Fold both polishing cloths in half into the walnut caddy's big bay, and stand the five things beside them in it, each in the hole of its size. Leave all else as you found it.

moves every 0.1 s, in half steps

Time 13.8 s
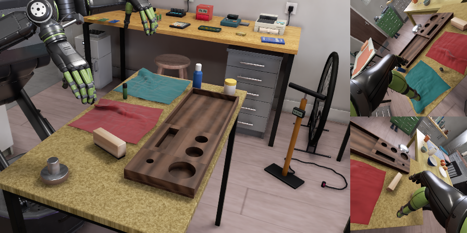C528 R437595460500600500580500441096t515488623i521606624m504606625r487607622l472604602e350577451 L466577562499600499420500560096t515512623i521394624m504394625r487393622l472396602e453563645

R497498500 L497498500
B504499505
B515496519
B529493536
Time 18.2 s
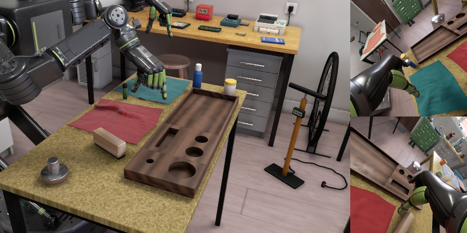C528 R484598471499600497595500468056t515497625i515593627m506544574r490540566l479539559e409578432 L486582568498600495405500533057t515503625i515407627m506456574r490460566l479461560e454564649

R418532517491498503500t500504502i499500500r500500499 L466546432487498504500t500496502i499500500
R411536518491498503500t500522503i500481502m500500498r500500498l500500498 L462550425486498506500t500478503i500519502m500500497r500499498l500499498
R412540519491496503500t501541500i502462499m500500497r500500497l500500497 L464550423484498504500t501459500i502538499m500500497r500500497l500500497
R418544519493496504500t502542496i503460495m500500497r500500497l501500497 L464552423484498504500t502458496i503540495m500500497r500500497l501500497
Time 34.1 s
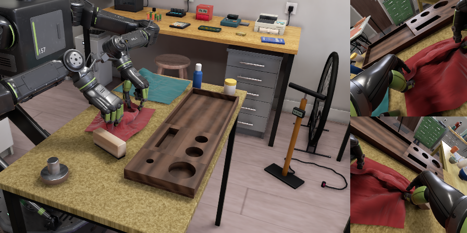C528 R456628477504599513594500467000t514539624i516556624m507545563r490543557l479542552e382590420 L468635516493598480405500533012t515472624i516435625m506457574r490460566l479461559e471591607

L494498503t500497500
L494498503t500495500i500504500
L494498503t500495499i500505499
Lt500489497i501511496m500500497r500500498l500500498
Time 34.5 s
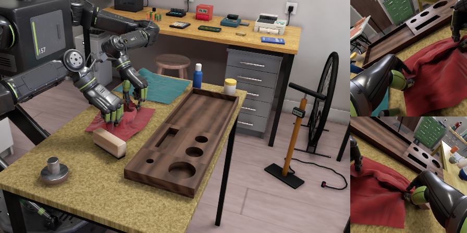C528 R456628477504599513594500467000t514539624i516556624m507545563r490543557l479542552e382590420 L467635516493598480405500533004t516467624i516440625m506456574r490460566l479461559e471592607

L497498503t501484495i502516494r500500497
Li502513495m500500497r500500497l500500497
Lm500500497r500500497
Lt501490497m500500497r500500497l501499498
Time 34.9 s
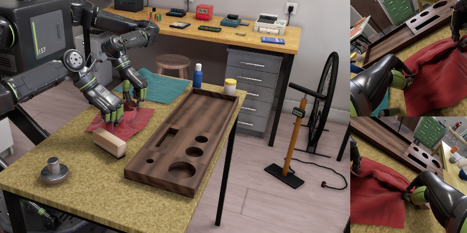C528 R456628477504599513594500467000t514539624i516556624m507545563r490543557l479542552e382590420 L467635517493598480406500533000t516461622i517446623m506456570r490460562l479461556e471592607

Lm500500497r500500497l501499498
Li502510496m500500497r500500497l500499498
Lt501490496i502511496m500500497l500500498
L499494501m500500497r500499497l500500498
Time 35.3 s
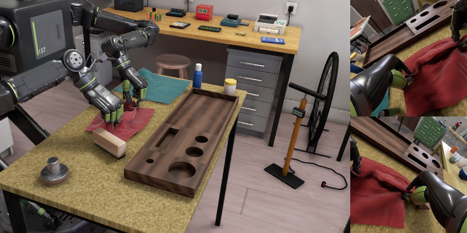C528 R456628477504599513594500467000t514539624i516556624m507545563r490543557l479542552e382590420 L467635517493598480405500533000t516461623i517445623m507456566r490460559l479460553e471592607

L499488501t501489496m500500497l500499498
L499480501i502511496m500499498
L499476501m500499498r499499499l500499499
L499478501i502512496
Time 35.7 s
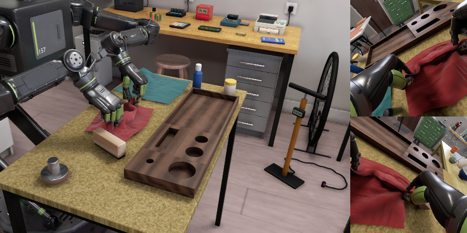C528 R456628477504599513594500467000t514539624i516556624m507545563r490543557l479542552e382590420 L467631517493598480405500533000t516461623i517446624m507455563r490459557l478458551e472590607

L499482501r499498499
hold
Lt500487495i501512495
hold
hold
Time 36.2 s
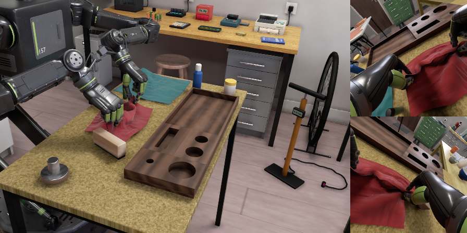C528 R456628477504599513594500467000t514539624i516556624m507545563r490543557l479542552e382590420 L467629517493598480406500533000t516461623i517447624m507455563r490457556l478458551e472589607

R500488503500500497500 L500488503499500499500
R503478503499500496500 L503476503499500496500
R506460503496500490500 L507458504496500490500e504474501
R508440506494500486500 L510442507494500486500
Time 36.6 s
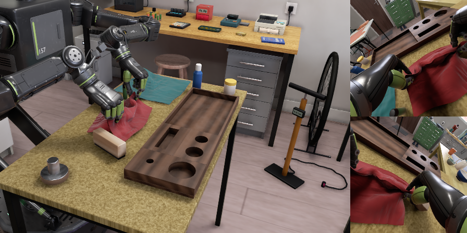C528 R458624477508599512594496467000t514539624i516556624m507545563r490543557l479542552e382589420 L468624517497598479406504533000t516461623i517446624m507455563r490457556l478458551e472586607

R514424509494500483500 L515426513494500483500
R523418514494500480500 L523420517494500480500
R534434526496500484500 L537434528496500484500
R546456536497500491500 L549456538499500490500
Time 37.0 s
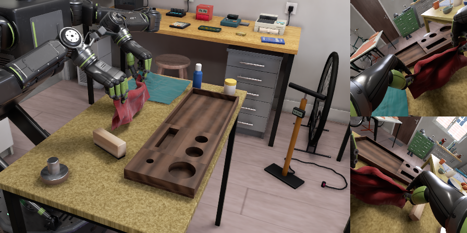C528 R462609479520598508593483467000t514540624i516556624m507545563r490543557l479542552e389585421 L473610519509596475407517532000t516461623i517446624m507455563r490457556l478458551e473579612

R561480550500500497500 L565480551500500497500e483484573
R570496560501500501500 L576496560503500503500e476490578
R573502565503500503500 L579502565504500504500e471496579
R575502564504500501500t501507498i501495499 L580504564503500503500
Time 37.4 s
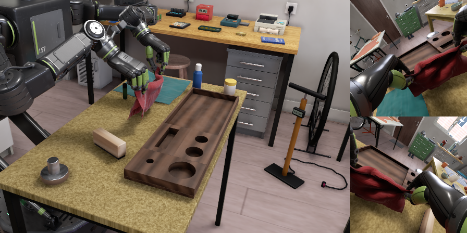C528 R476606490521597509593483468000t514540624i516556624m507545563r490543557l479542552e407584432 L488607531510597477407517532000t516461623i517446624m507455563r490457556l478458551e468576628

R575510556504500501500t501509497i501493498 L579508557503500503500
R578510544504500501500t502511496i502491497m500500499r500501499l500500499 L582508546503500503500
R580518522t502513496i502489496 L582516523
R581526499t502514495i502488495 L583524499
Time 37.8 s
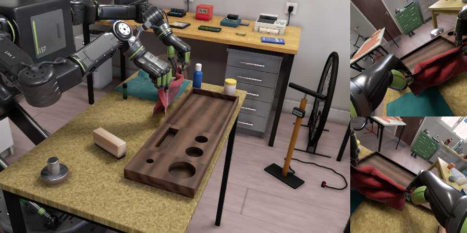C528 R496609502518598512593486467000t515540624i517556625m507545563r490543556l478542551e419585444 L509610543507597479407514533000t516461623i517446624m507455563r490457556l478458551e464577635

R578530479t502516494i502486494 L579530481500500500500
R572532471 L572530474e520510458
R567530471 L565530472e520506455
R562530475 L562528475
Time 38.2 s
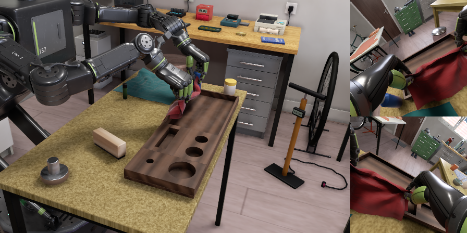C528 R513616497518598512593487467000t515540624i517556625m507545563r490543556l478542551e423586449 L526617538507598479407513533000t516461623i517446624m507455563r490457556l478458551e468580627

R557530475 L557528478
R550532476 L548530478
R544534479 L543530480
R541534482 L540532483
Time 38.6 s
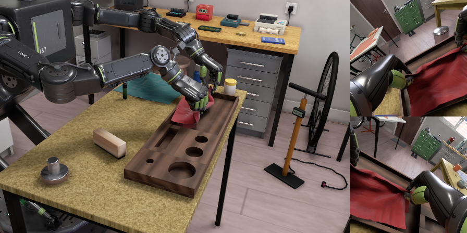C528 R525624493518598512594486467000t515540624i516556625m507545563r490543556l478542551e427588456 L538625534507598479407514533000t516461623i517446624m507455563r490457556l478458551e471583618

R534532483500500500500 L535532485
R527528487 L528528486
R520522492t502513495i502488495 L518522490
R513516493t501508497i501493498 L511514494
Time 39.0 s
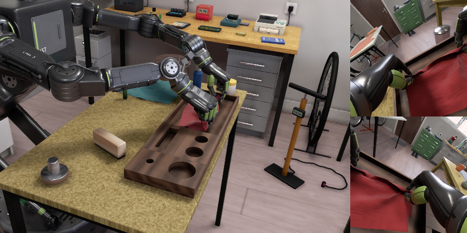C528 R532631491518598512594487467000t515540624i517556625m507545563r490543556l478542551e429589461 L545632531507597479407514533000t516461623i517446624m507455563r490457556l478458551e472586611

Rt501506498i500495498 L504506499
Rt501508498i500493498
Rt501509497i501491497
Rt502511496i502490496
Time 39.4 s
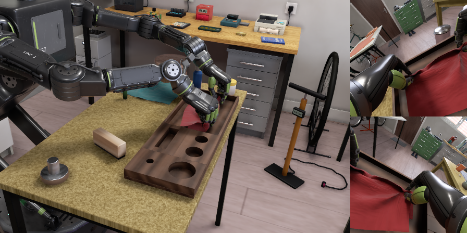C528 R533631490518598512594486467000t515540624i516557625m507545563r490543556l478542551e429589462 L546633531507597479407514533000t516461623i517446624m507455563r490457556l478458551e472586610

Rt502513495i502488495 L499498499
Rt502515495i502486495
Rt502516494i502484494 L497498497
Ri503484494
L497498497
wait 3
R497500497500500497500t502512495i502488495m500500501r500499500l500500501 L499496499t501490496i502509496m500500501
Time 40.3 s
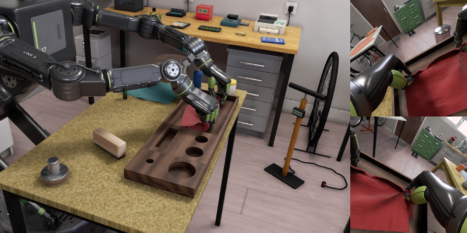C528 R533631490518598512594486467000t515540624i517556625m507545563r490543556l478542551e429589462 L546633531507597479407514533000t516461623i517446624m507455563r490457556l478458551e472586610

R499498499499500496500t501497499i500501499m499499504r499500503 L499494499499500496500t500503500i500495500m500500504r501502503l501501503
R500494497497500494500t500480501i498517501m499499509r500496506l501498504 L500490497499500493500t500519502i499480502m500501508r500501505l501502507
R500490497497500491500t500475501i498523501m500499506r500498505l501497507 L501490499497500491500t499524502i498475502m500501509r500501506l500502505
R500486497497500489500t499479500m500500503 L501486499496500490500
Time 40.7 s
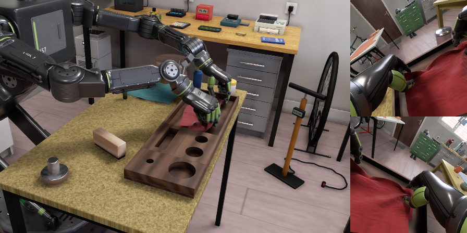C528 R534631490523597510593482468018t515524625i516571626m506543570r490540561l479540555e429590461 L547632531512597478407519533019t515476625i516429626m507456570r490459561l479460557e472587611

R501484499496500487500t499488499m500500502r500500502 L501484499496500487500m499500504l500500502
R506482497496500487500t500496500m500500504r500500502l500500502 L506482497496500487500r500500502
R513484496496500487500r500500502 L511484494496500487500m500500501r500500502
R520488492494500486500r500500502 L520488492496500487500r500500502l501500501
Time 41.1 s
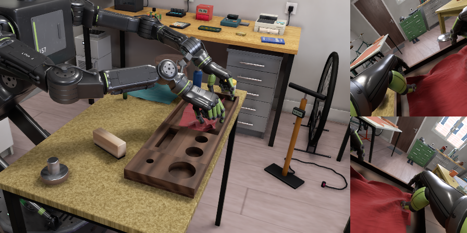C528 R536628489532595507591472468033t515513624i515579626m506543574r490540564l478539559e428590460 L549628530520594474410528532032t515485625i515421626m506456574r490459564l478460558e471587612

R526492489496500487500t500501500r500500502e507494513 L526494489496500487500e503500483
R528498489497500489500e510492518 L528498489497498489500r500501501
R528502489496500490500 L528500489496498490500r500501501
R524504490497500491500 L526504489497500491500
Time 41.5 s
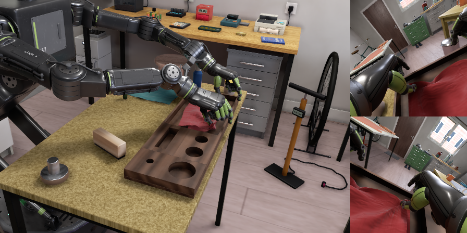C528 R543628487540592504588464469032t515514624i515579626m506543574r490540566l479539559e430589463 L556628527528592472412536530032t515485625i515421626m506456574r490460566l479460559e472588608

R520500492t500494500i500506500 L520502492t500506500i500495500
R509490494500500497500t500482500i500518500 L509490494t500518500i500483500
R500476500 L499476499499500499500i500483500
R494456500 L494454500
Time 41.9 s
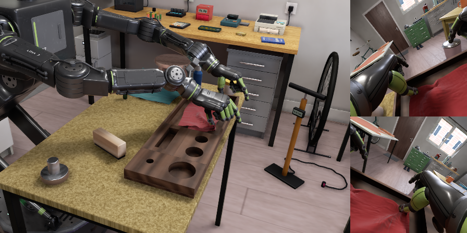C528 R546626486542591504587461470054t515500625i515595626m506543574r490540566l479539559e431588466 L559627526530591471413539530054t515500625i515405626m506456574r490460566l479460559e472588605

R493436501 L494436503
R491414503 L491414503
R490402501 L490402504e506450509
R486398503 L486400506
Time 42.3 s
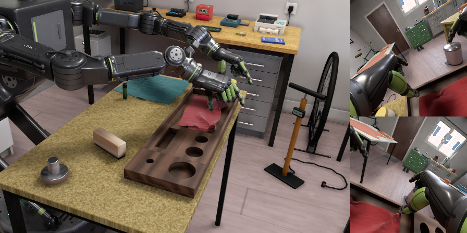C528 R545609486542591504587461470059t515496624i515597626m506543574r490540566l479539559e431580462 L558609527531591471413539530059t515504625i515402626m506456574r490460566l479460559e473580608

R480406508 L479406507
R465428515 L465428515
R446452522 L448452524
R426474534 L428474535
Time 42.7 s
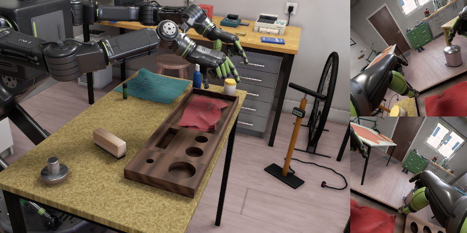C528 R537593490542591504587461470059t515496624i515597626m506543574r490540566l479539559e429572457 L551594531531591471413539530059t515504625i515402626m506456574r490460566l479460559e472573615

R411490541e478512460 L412490542e477498576
R404500545 L406500545
R404500548 L405500546
R406502550500500506500 L408502552503500503500
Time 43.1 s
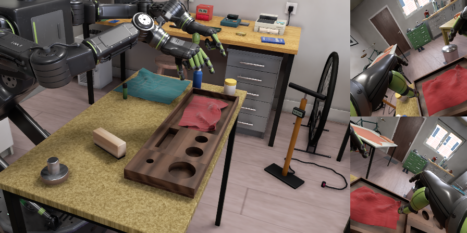C528 R517591499543590504587460470059t515496624i515597626m506543574r490540566l479539559e424574449 L531593540531590471413540530059t515504625i515402626m506456574r490460566l479460559e466574632

R411502555500502508500 L413502558504502507500
R418502562501502513500 L420502565508502511500e459486566
R422504569503502517500 L426504573511502514500
R430504575503502520500 L435504579511502517500
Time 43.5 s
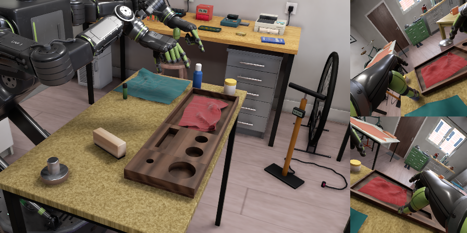C528 R501592510536593504589466468059t515496624i515597626m506543574r490540566l479539559e426572451 L515593553526593474411534532059t515504625i515402626m506456574r490460566l479460559e456572647

R437502579503504523500e529464552 L442504583511502520500e472492534
R444504580503504525500e527440558 L447504586514502523500e443488553
R446506579504504527500e524440564 L450508589514504523500
R449512576503504525500e519452562 L451512585515502521500
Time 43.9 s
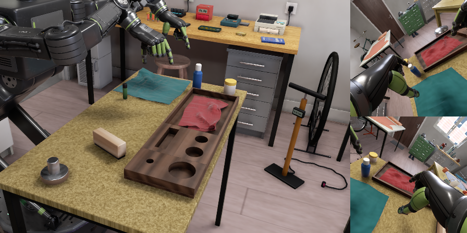C528 R486594530518598505592485465059t515496624i515597626m506543574r490540566l479539559e431562463 L501595575510598484408515536059t515504625i515402626m506456574r490460566l479460559e444570659

R453522569503504523500e515458561 L454524576514502520500
R462536552503504517500e512484547 L466536559510502516500
R472548537503502511500e510500535 L474548542507502510500
R480558523501500507500e506500523 L481558524506500506500
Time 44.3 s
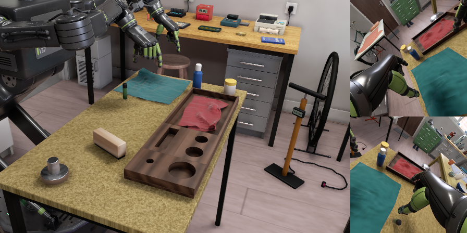C528 R477602543504600506593498462059t515496624i515597626m506543574r490540566l479539559e434557473 L493603589499600492407502538059t515504625i515402626m506456574r490460566l479460559e433570666

R487560513 L487562513
R490564507501500501500e508538511 L491564508
R491566506e508550509 L493564507
R491564503e506544506 L493564504
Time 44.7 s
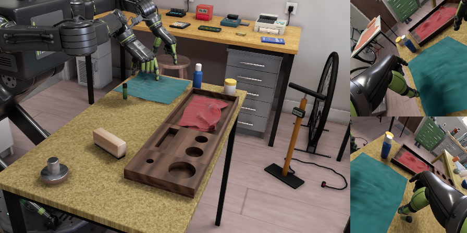C528 R475617545503600507592500462059t515496624i515597626m506543574r490540566l479539559e436564475 L491618592497600494407500537059t515504625i515402626m506456574r490460566l479460559e428572669

R491558503e504550504 L494558503
R493542501e504548504 L494542503
R497526500e500536503 L496524501500500500500
R497512500e500520503 L496510499
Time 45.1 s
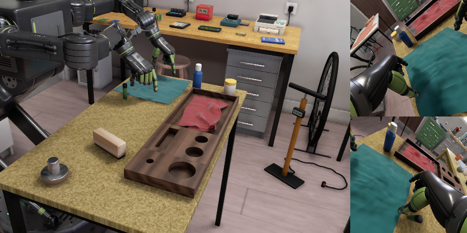C528 R474627546503600507593500462059t515496624i515597626m506543574r490540566l479539559e436573476 L490628593497600493407500538059t515504625i515402626m506456574r490460566l479460559e427573669

hold
hold
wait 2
R499496499
hold
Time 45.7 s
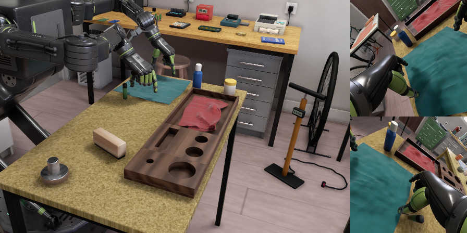C528 R474627546503600507593500462059t515496624i515597626m506543574r490540566l479539559e436574476 L490628592497600493407500538059t515504625i515402626m506456574r490460566l479460559e428572669

R497496497
R499496496
hold
hold
hold
